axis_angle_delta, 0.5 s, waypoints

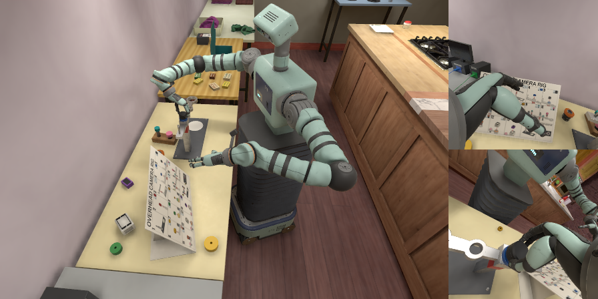R 459 -148 1029, 0 1 -100, -69 72 1, 38, tips 13 14 105, 18 64 106, 3 65 105. L 443 252 1101, 25 -78 -57, -96 -29 -1, 81, tips 13 10 103, 18 -89 104, 3 -89 105. Base. Camera 540 883 1762, -20 -68 -70, -96 29 -1

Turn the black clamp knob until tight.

right position: -0.1 0.0 0.0; rotation: -0.01 0.01 -1.00 46.2; gripper: 2.0; thumb: 0.1 1.7 -0.3; index: -0.1 -1.1 -0.2; middle: 0.0 -0.6 -0.1
left position: -0.1 -0.1 0.0; rotation: 0.94 0.25 -0.24 0.1
base: 0.0 0.0 0.0
